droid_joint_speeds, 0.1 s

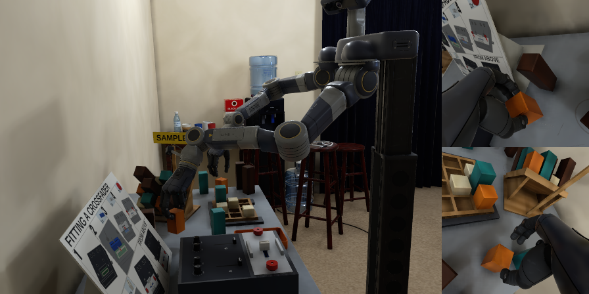R joints 39 78 -111 79 90 -31 -13, 547 -102 940, 0 0 -100, 63 78 0, 52, tips 15 13 124, 24 80 125, 7 80 125, -10 40 66, -22 40 59. L joints 31 61 -69 51 18 -78 80, 650 353 946, 0 0 -100, -51 -86 0, 32, tips 15 -24 124, 23 -71 125, 6 -71 125, -9 -40 60, -21 -40 54. Torso joints 696. Base. Camera 405 1406 1378, 9 -97 -21, -100 -8 -4

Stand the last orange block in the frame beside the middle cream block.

[-0.01, -0.02, -0.01, -0.02, 0.00, 0.01, -0.02, 0.46, 0.000, 0.000, 0.000, 0.000, 0.000, 0.000, 0.000, 0.000, 0.000, 0.000, 0.000, 0.000, 0.000, 0.000, 0.000, 0.36, -0.05, -0.05, 1.00, 0.06, -0.42, -0.27, 0.82, 0.000, 0.000, 0.000, 0.000, 0.000, 0.000, 0.000, 0.000, 0.000, 0.000, 0.000, 0.000, 0.000, 0.000, 0.000, 0.008, 0.000, 0.000, 0.00]
